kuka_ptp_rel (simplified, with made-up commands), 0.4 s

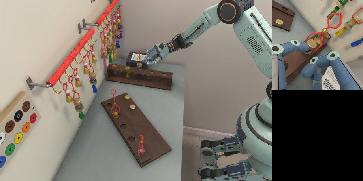R joints 39 41 96 -79 -64 123, 587 -236 923, 84 41 -36, 47 -88 9, 36, tips 0 -29 135, -18 -11 95, -24 14 147. Torso joints 210. Base. Camera 419 679 1564, 16 -70 -69, -97 -23 0

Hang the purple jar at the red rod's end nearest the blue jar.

PTP_REL {A1 -1.81, A2 -3.77, A3 9.45, A4 11.81, A5 4.65, A6 -19.55}
GRIP(36.2)
